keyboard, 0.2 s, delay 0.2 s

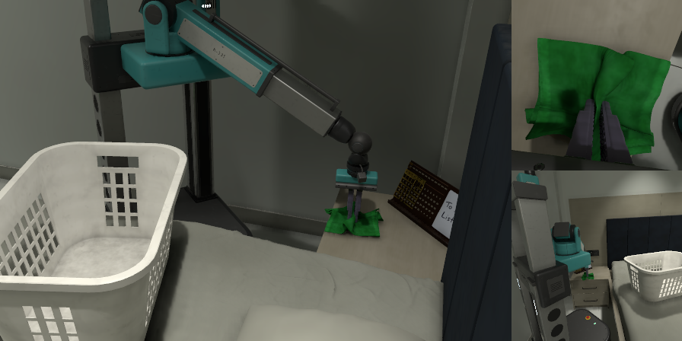R 329 976 1551, 0 100 -1, -99 1 17, 9. Camera 1457, 0 46 89, 100 -1 0

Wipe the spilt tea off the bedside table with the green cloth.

> d7 f1 w16 x5
